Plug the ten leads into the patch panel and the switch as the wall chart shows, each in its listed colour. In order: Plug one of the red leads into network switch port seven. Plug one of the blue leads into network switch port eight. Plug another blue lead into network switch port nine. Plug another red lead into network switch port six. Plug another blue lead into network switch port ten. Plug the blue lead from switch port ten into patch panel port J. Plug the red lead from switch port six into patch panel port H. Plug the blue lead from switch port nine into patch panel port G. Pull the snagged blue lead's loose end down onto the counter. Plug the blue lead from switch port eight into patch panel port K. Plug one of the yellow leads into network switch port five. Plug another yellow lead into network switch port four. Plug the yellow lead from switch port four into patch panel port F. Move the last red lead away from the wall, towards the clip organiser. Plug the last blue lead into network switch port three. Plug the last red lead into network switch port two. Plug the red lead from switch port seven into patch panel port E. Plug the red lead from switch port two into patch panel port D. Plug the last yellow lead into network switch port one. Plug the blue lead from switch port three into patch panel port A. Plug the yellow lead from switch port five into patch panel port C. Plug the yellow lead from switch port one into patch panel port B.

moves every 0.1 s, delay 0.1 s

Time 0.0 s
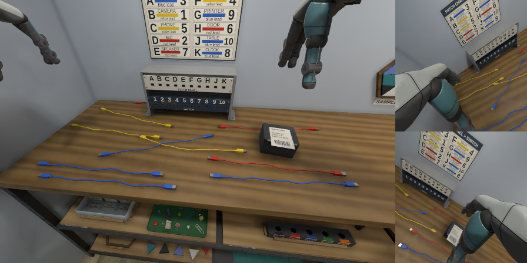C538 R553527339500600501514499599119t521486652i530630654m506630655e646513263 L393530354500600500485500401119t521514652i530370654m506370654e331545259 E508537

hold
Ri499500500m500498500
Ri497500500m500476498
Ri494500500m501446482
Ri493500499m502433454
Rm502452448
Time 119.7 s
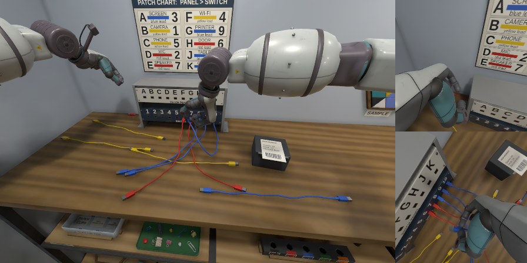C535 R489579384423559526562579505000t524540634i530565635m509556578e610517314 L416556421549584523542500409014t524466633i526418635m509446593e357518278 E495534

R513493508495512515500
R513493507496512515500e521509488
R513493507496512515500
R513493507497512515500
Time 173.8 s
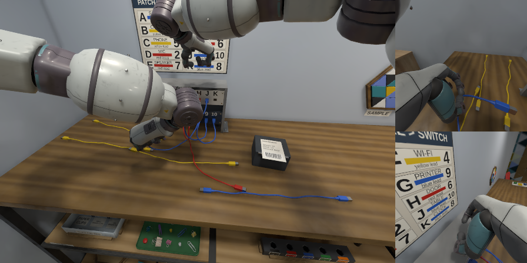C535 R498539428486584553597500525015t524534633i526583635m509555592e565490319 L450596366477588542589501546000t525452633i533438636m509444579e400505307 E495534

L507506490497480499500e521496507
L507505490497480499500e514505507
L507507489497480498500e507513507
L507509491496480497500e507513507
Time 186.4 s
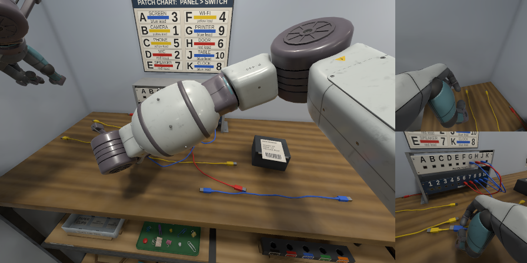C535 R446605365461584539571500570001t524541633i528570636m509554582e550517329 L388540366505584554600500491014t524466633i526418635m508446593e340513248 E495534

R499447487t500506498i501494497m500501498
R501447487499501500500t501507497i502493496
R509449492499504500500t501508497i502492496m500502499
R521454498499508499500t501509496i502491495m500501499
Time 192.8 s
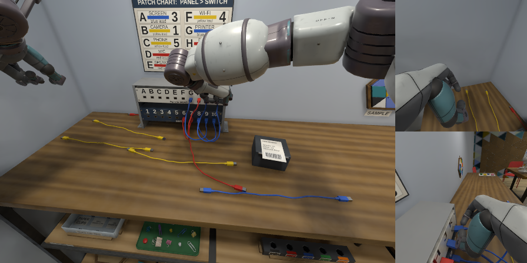C535 R519572409509583555599499485005t524540633i527576635m508555589e577504322 L388540366505584554600500491014t524466633i526418635m508446593e340513248 E495534

R496503491499505502500i499502500e496498500
R497503491499505502500i500499500e494496500
R498501494e496495499
R499500497499501500500t500501500
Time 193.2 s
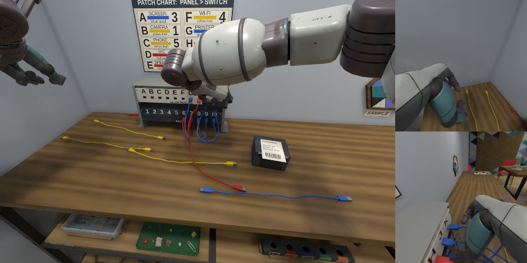C535 R518573405511584554598501478008t525538633i526579635m509554593e575503322 L388540366505584554600500491014t524466633i526418635m508446593e340513248 E495534

R500500500
hold
hold
hold
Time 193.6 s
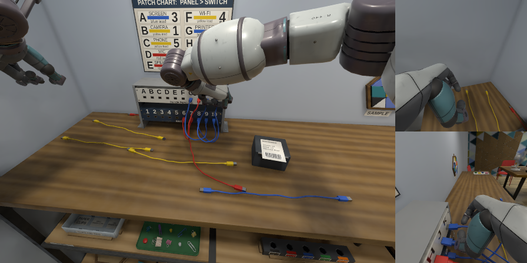C535 R518573405511584553598501478007t525538633i526578635m509554593e575502322 L388540366505584554600500491014t524466633i526418635m508446593e340513248 E495534

hold
Rt499502500i500498500
Rt499504500i500495500
Rt500504500
Rt500504500i500495500
Rt500503500i501495500
Rt500503500i501495500
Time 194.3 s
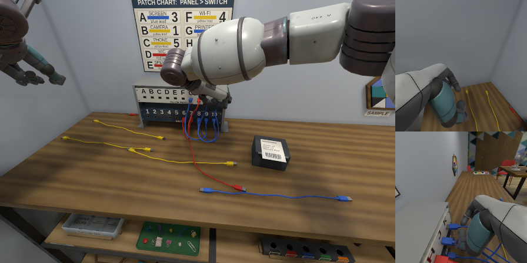C535 R518573405511584553598501478001t524542633i527573635m509554593e575502322 L388540366505584554600500491014t524466633i526418635m508446593e340513248 E495534

Rt500504500i501495500
Rt500504499i500495500
Rt500505500i500495500
Rt500505499i501495499
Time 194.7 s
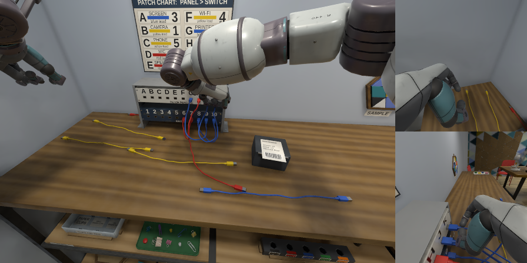C535 R518573405511584553598501478000t524545634i528567636m509554593e574502322 L388540366505584554600500491014t524466633i526418635m508446593e340513248 E495534

Rt500501499i501498499
Rt501510494i502491494m500500498
Rt502518489i503484489m500499496
Rt503523486i504480486
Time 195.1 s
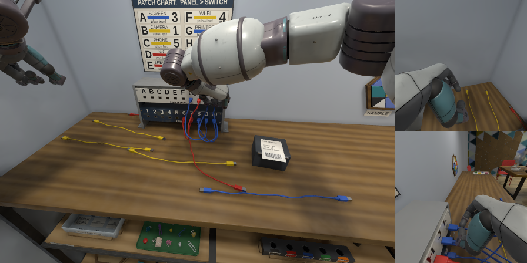C535 R518573405511584553598501478000t525546634i528565635m509554592e575502322 L388540366505584554600500491014t524466633i526418635m508446593e340513248 E495534

R500500501t503522487i504481487m500500496
R501501504m500500496
R501501506m500500496
R501502508m500500496
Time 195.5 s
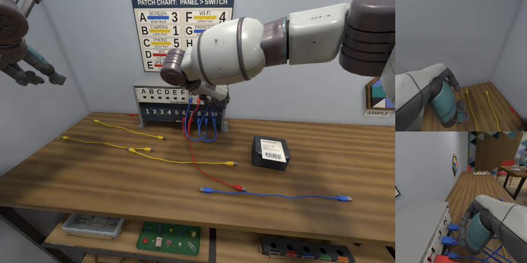C535 R518573405511584553598501478000t525547633i528564634m509554587e574503323 L388540366505584554600500491014t524466633i526418635m508446593e340513249 E495534

R501503509m500500496
R501503511m500500496
R501503512m500500497
Rm500501497
